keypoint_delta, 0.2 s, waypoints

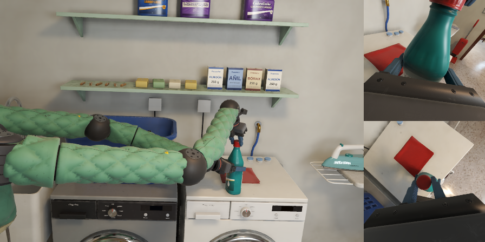R 286 525 1520, 29 87 40, 81 -1 -58, 34. L 297 647 1529, 82 25 52, 54 0 -84, 88. Camera 786, 1 27 96, 100 -4 0

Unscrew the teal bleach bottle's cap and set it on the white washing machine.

R516499491491498492441499543 L500500499495499509506499492
